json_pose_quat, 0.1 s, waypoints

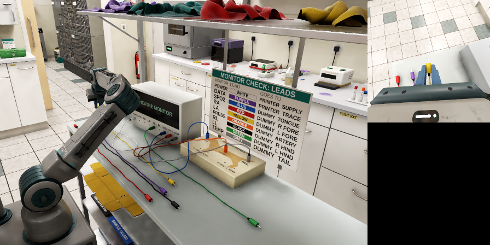R 444 485 950, 9 56 -82, 99 -16 0, 12. Base. Camera -20 -827 1437, 56 72 -40, 79 -61 1
{"arm": {"position": [0.444, 0.485, 0.950], "rotation": [0.192, -0.728, -0.619, -0.226], "gripper": 0.012}, "base": [0.000, 0.000, 0.000]}

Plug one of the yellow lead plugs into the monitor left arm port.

{"arm": {"position": [0.465, 0.426, 1.016], "rotation": [0.157, -0.813, -0.501, -0.253], "gripper": 0.000}}
